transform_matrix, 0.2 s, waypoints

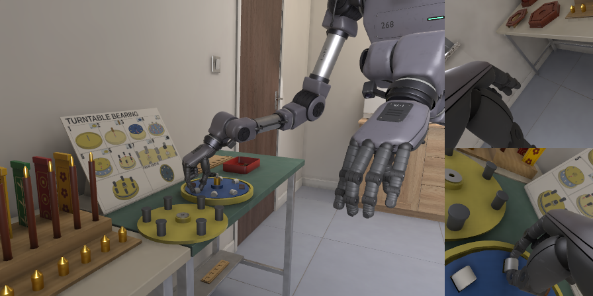R 505 -415 37, 0 -1 -100, 95 -30 0, 5, tips 14 32 124, 22 59 125, 5 45 62, -12 43 55, -28 40 51. L 603 194 204, 0 0 -100, -100 0 0, 96, tips 15 12 123, 26 -105 124, 5 -106 125, -16 -106 122, -40 -102 103. Base. Camera 1047 419 360, -60 -78 -19, -79 61 1
right matrix: 0.304 0.953 0.000 0.505 0.953 -0.304 -0.006 -0.415 -0.005 0.002 -1.000 0.037; gripper: 0.005; thumb: 0.014 0.032 0.124; index: 0.022 0.059 0.125; middle: 0.005 0.045 0.062; ring: -0.012 0.043 0.055; little: -0.028 0.040 0.051
left matrix: 0.001 -1.000 0.000 0.603 -1.000 -0.001 -0.001 0.194 0.001 0.000 -1.000 0.204; gripper: 0.096; thumb: 0.015 0.012 0.123; index: 0.026 -0.105 0.124; middle: 0.005 -0.106 0.125; ring: -0.016 -0.106 0.122; little: -0.040 -0.102 0.103
base: 0.000 0.000 0.000

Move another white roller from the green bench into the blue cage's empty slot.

right matrix: 0.304 0.953 0.000 0.505 0.953 -0.304 -0.005 -0.415 -0.005 0.002 -1.000 0.037; gripper: 0.000; thumb: 0.016 0.038 0.122; index: 0.022 0.053 0.123; little: -0.027 0.040 0.051
